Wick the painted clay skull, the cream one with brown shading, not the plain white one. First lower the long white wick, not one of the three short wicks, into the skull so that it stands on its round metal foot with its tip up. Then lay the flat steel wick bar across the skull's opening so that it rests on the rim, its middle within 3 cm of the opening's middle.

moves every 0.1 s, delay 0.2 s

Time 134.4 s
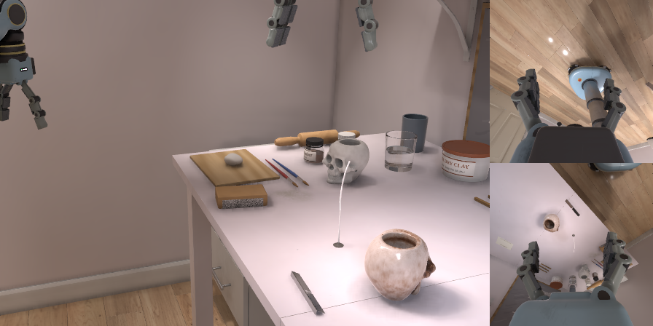C519 R523522423499600500410499544104e504419360 L378574516500600499590500456104e345543449

hold
R501499500
R503498500501502500500
R508496500503505499500
R514494500504509499500
R520492499506512499500 L500499499
R525490499508516499500
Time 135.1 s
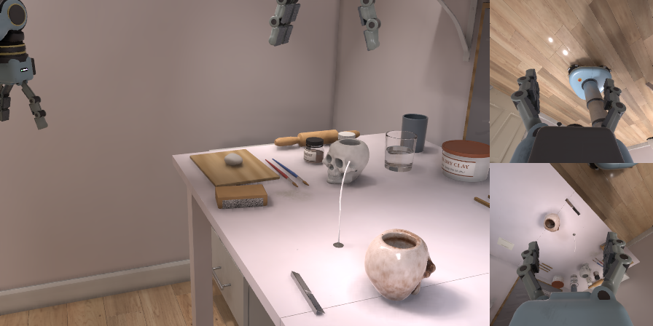C519 R524521423500600501411499546104e505420359 L378574517500600499590500456104e345543449

R530489498509519499500
R535489496510523499500
R539490493512526500500
R541492491513529501500
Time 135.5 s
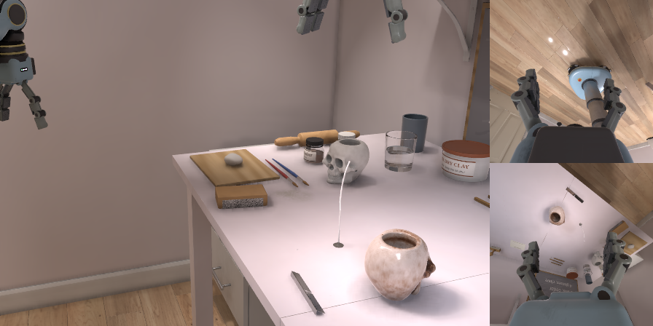C519 R536517423502599513425493566104e509428346 L379574516500600499590500456104e345543449

R543496489514532503500
R543501487514534505500
R542507487515536507500
R539514487515537510500
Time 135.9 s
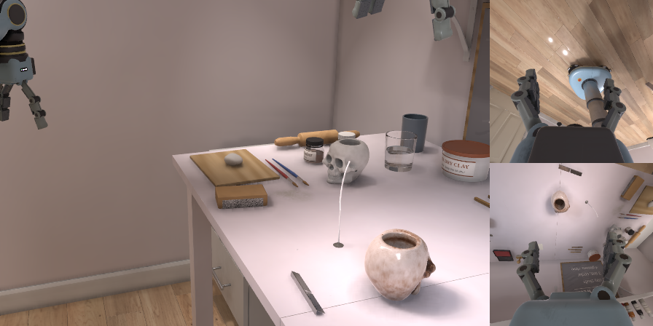C519 R550515420507596526453480586104e512439335 L379574516500600499590500456104e345543449

R536521489515538512500
R531529493514538515500e501566493 Le500500500
R524536499513538517500
R517542506512537519500
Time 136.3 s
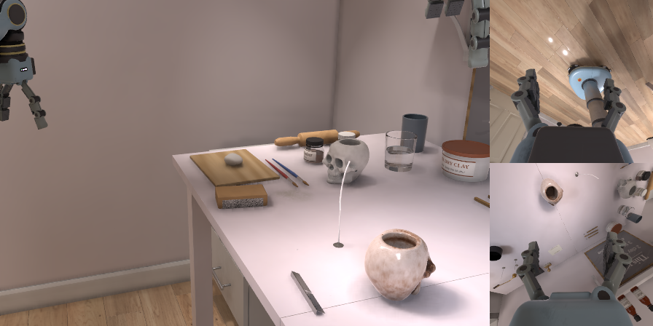C519 R568521414512590542511457589104e515470325 L379574516500600499590500456104e345543449

R509546514511536521500
R501549521510534523500
R494549528508533524500
R487547534506532526500
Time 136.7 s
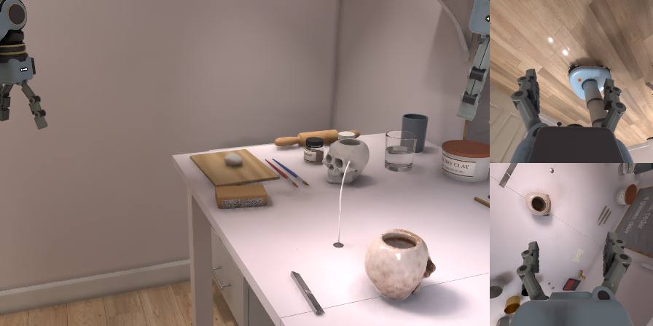C519 R574535416511586550558454567104e513490330 L379574516500600499590500456104e345543449

R481544540504530526500
R475540544502527526500
R471535546501524524500
R468528547499521523500
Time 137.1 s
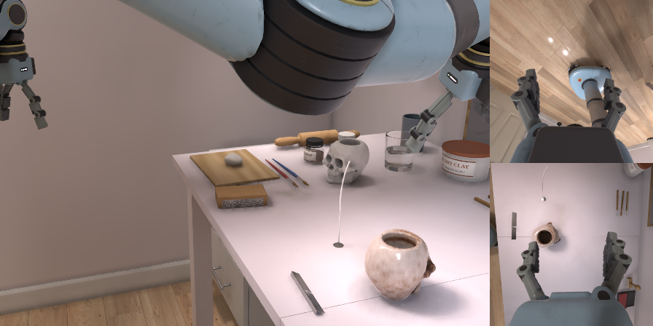C519 R568556432502584554595481525104e507514350 L379574516500600500590500456104e345543449

R467522545498518520500
R467516542498515518500
R469513537497512515500
R473509531497509512500
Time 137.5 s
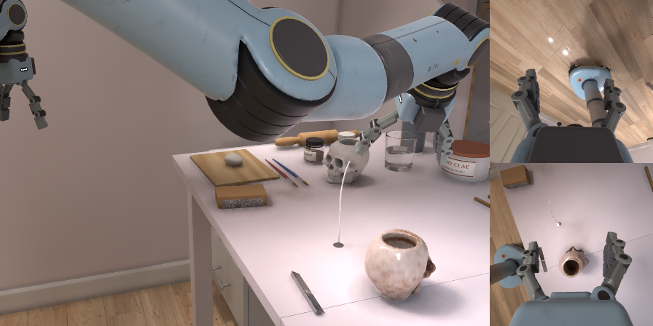C519 R558566448492584554600509500104e503521364 L379574516500600500590500456104e345543449

R478505524498507509500
R485503516499505506500
R492501508499502503500
R496500503
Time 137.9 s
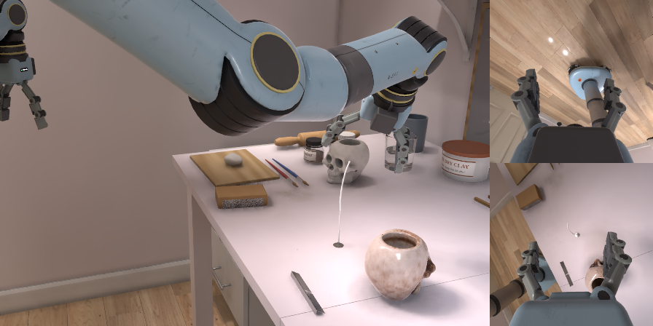C519 R546571462484584552595528484104e497524377 L379574516500600499590500456104e345543449

R499499501500500500500
hold
hold
hold
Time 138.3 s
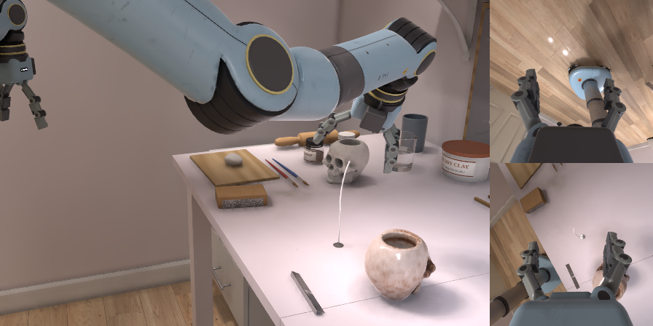C519 R544571463483584552594529483104e497524378 L379574516500600499590500456104e345543449

hold
R500499499
hold
hold
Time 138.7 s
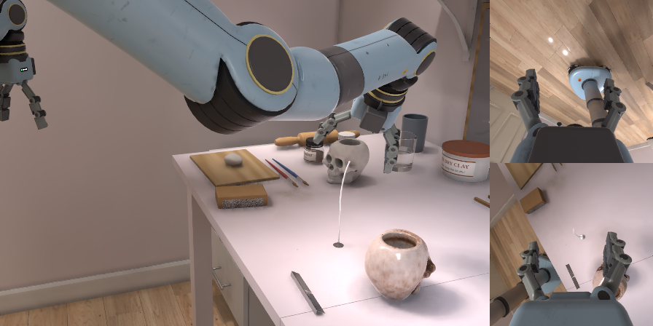C519 R544571463483584552594529483104e497524378 L379574516500600499590500456104e345543449

R500500500500500500460
R499507503500500500460
R498515507500500500460
R498520510500500500460
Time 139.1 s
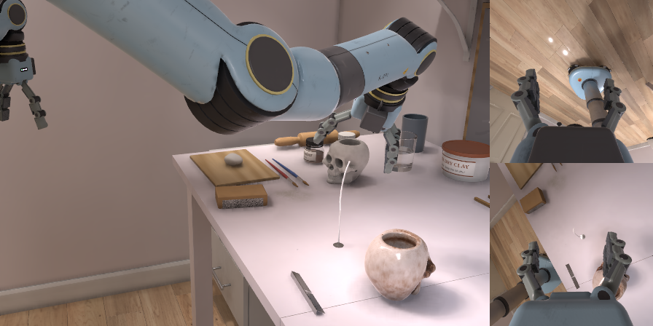C519 R544571463483584552594529483102e497524378 L379574516500600499590500456104e345543449

R498520511500500500460
R499517509501500500472
R498513506
R499506502
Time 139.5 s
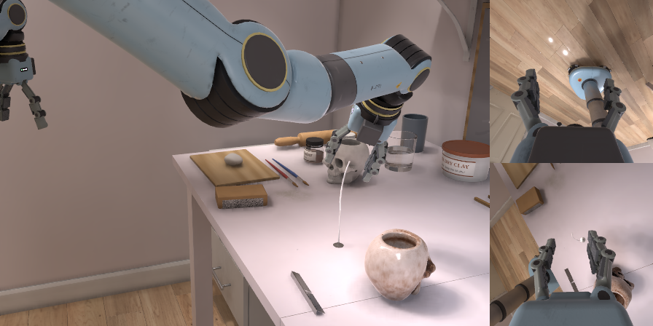C519 R544578467483584552594529483050e496523383 L379574516500600499590500456104e345543449

hold
hold
hold
R501500499500500500484
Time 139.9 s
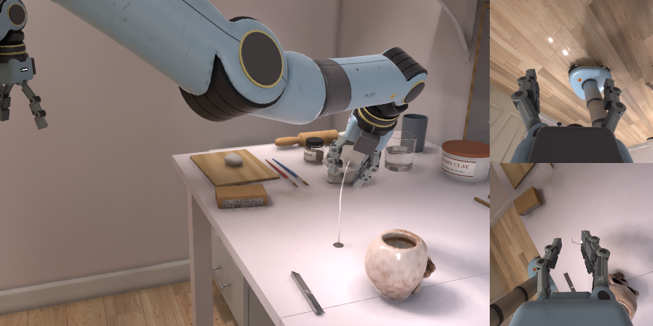C519 R543582468483583552594530484036e495523386 L379574516500600499590500456104e345543449

R501500499500500500464
R501499499
hold
hold
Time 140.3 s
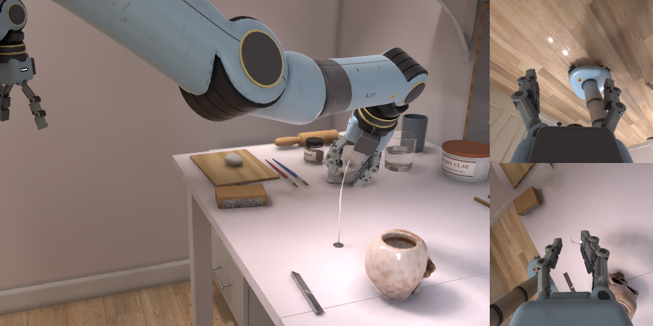C519 R544582468483584552594529484025e495522386 L379574516500600499590500456104e345543449

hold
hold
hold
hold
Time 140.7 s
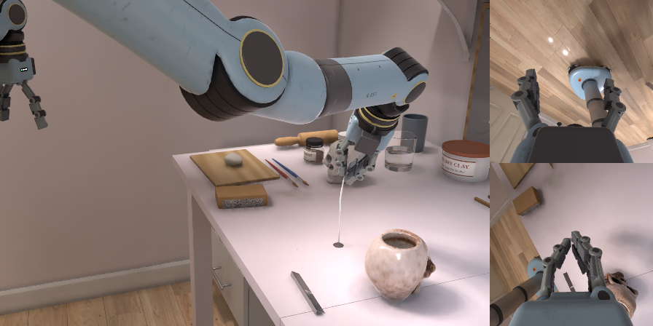C519 R544582468483584552594529484002e495522386 L379574516500600499590500456104e345543449

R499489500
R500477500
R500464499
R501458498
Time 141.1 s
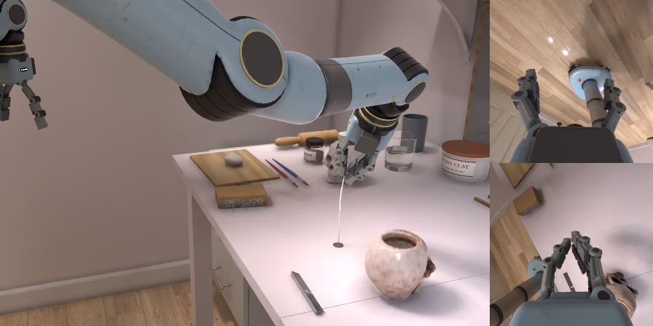C519 R544581468483584552594529484002e495523385 L379574516500600499590500456104e345543449

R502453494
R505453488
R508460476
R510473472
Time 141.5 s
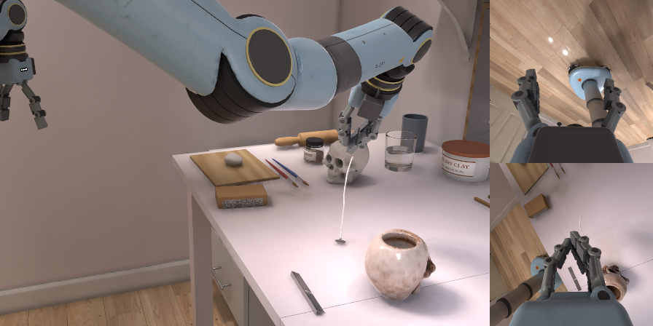C519 R544565467483584552594529483000e498522381 L379574516500600499590500456104e345543449

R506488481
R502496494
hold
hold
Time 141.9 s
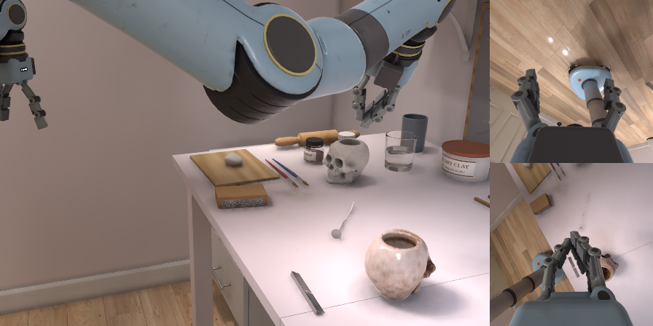C519 R547553459483584552594529484000e502519373 L379574516500600499590500456104e345543449

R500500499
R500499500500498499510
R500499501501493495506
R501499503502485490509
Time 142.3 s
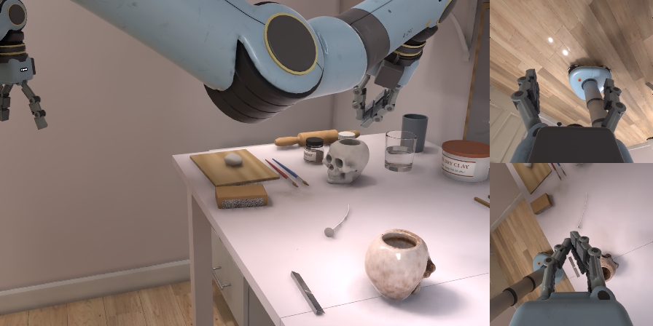C519 R547553459483584552594529484000e502519373 L379574516500600499590500456104e345543449

R501500504503477484500
R502500506503469479507
R502500508503460474500
R502499510504454471508
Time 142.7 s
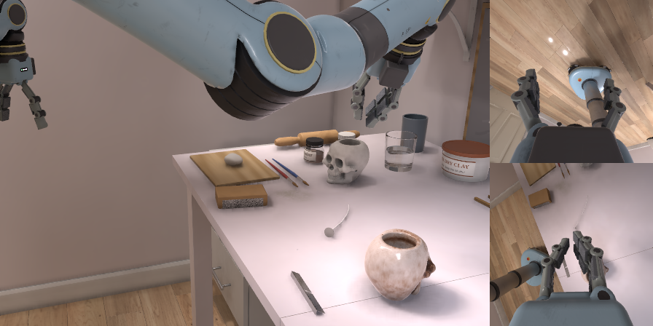C519 R548553460484584551598518502008e502519375 L379574516500600499590500456104e345543449

R502498510504451470500
R501499510503450470508
R501497510502449471500
R501497510501448471506
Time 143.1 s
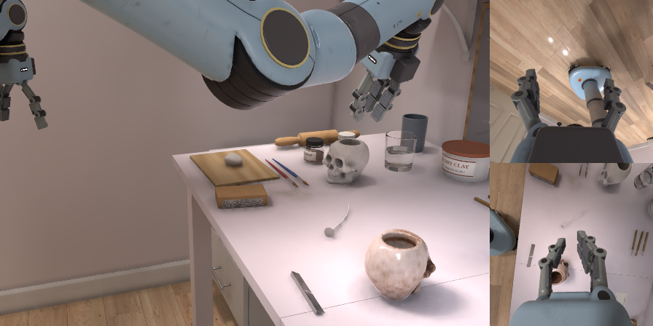C519 R549553463487587547580481557022e501517381 L379574516500600499590500456104e345543449

R501496509501448472500
R500496509501447473500
R499495509500447474500
R499494510499447475500
